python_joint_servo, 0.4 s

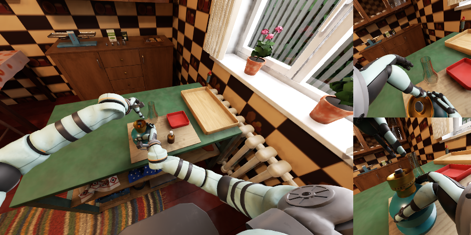R joints 26 11 -42 97 -26 -64 152, 544 -14 812, 69 60 -40, 69 -72 10, 81, tips 13 -14 102, 18 89 104, 3 90 105. L joints 73 33 -58 93 56 -74 104, 591 -32 915, 10 -41 -90, -99 -1 -10, 70, tips 12 2 105, 18 -81 106, 3 -81 106. Torso joints 206. Base. Camera 151 -38 1327, 62 -26 -74, -33 -94 5
right.servo_j([0.456, 0.196, -0.742, 1.700, -0.456, -1.120, 2.656])
right.gripper.move(0.081)
right.move_thumb(0.013, -0.014, 0.102)
right.move_index(0.018, 0.089, 0.104)
right.move_middle(0.003, 0.090, 0.105)
left.servo_j([1.276, 0.582, -1.011, 1.628, 0.981, -1.292, 1.819])
left.gripper.move(0.070)
left.move_thumb(0.012, 0.002, 0.105)
left.move_index(0.018, -0.081, 0.106)
left.move_middle(0.003, -0.081, 0.106)
torso.move(0.206)
base.move(0.000, 0.000, 0.000)

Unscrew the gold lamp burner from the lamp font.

right.servo_j([0.453, 0.198, -0.746, 1.689, -0.454, -1.112, 2.658])
right.gripper.move(0.077)
right.move_thumb(-0.001, 0.006, 0.105)
right.move_middle(0.001, 0.057, 0.103)
left.servo_j([1.343, 0.626, -1.083, 1.648, 1.131, -1.309, 1.572])
